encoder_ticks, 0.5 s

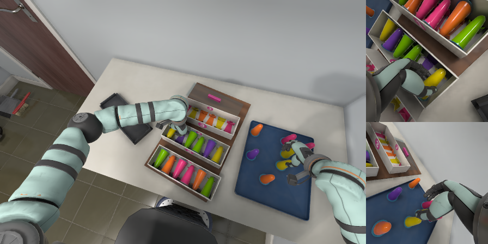R joints 21 55 -11 119 75 -92 52, 468 -300 172, 0 0 -100, 98 21 0, 38, tips 13 14 105, 18 65 105, 3 65 106. L joints 67 34 -72 77 100 -93 -18, 491 134 52, 12 58 -81, 19 78 59, 24, tips 12 -21 104, 18 -56 105, 3 -58 105. Torso joints 283. Base. Camera 237 -29 760, 39 17 -91, 31 -95 -5
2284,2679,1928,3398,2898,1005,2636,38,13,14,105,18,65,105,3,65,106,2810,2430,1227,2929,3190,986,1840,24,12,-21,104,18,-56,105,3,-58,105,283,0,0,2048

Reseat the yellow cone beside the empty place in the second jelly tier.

2285,2679,1927,3399,2898,1004,2637,39,13,13,105,18,65,105,3,65,106,2821,2442,1228,2949,3207,972,1855,9,14,-33,101,18,-49,103,3,-54,104,283,0,0,2048
